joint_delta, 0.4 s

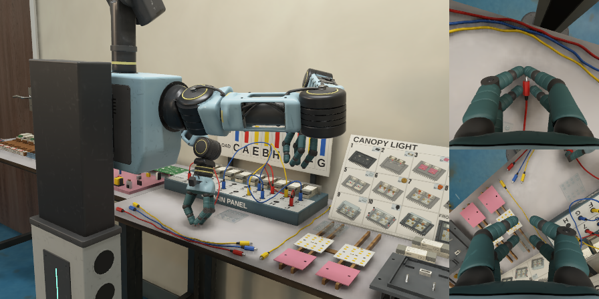R joints 121 84 -111 116 109 -102 -22, 357 -349 234, -17 13 -98, 57 82 0, 17, tips 19 -16 131, 19 16 131, -19 17 131, -19 -16 131. L joints 85 1 -114 98 102 -60 16, 253 -85 22, -32 -9 -94, -26 97 0, 0, tips 19 6 132, 19 -7 132, -19 -9 131, -19 18 131. Torso joints 700. Base. Camera -661 -820 504, 80 56 -22, 58 -81 3

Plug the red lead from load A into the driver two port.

R501501500501500499500499m500500500r500500501 L516510517520512485509500t500495498i500508497m500505498r500494499 B500500500
